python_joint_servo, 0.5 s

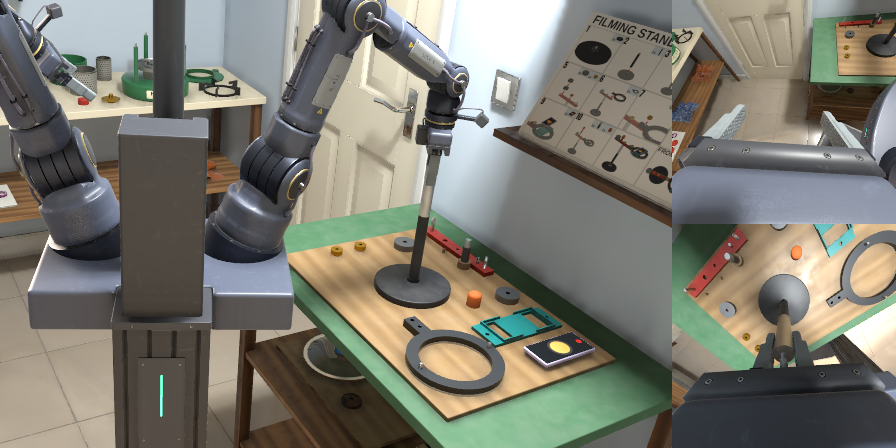R joints 42 0 -23 102 -10 60 39, 193 -554 1075, 0 0 -100, -99 17 0, 24. L joints 7 -14 -8 121 32 54 76, 371 204 1193, 46 -61 -64, -87 -45 -20, 110. Torso joints 586. Base. Camera -1337 -54 1717, 88 -17 -44, -14 -98 10
right.servo_j([0.725, 0.002, -0.401, 1.779, -0.168, 1.051, 0.675])
right.gripper.move(0.024)
left.servo_j([0.126, -0.248, -0.134, 2.115, 0.561, 0.946, 1.334])
left.gripper.move(0.110)
torso.move(0.586)
base.move(0.000, 0.000, 0.000)

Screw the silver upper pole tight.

right.servo_j([0.717, -0.001, -0.409, 1.781, -0.169, 1.049, 1.744])
right.gripper.move(0.000)
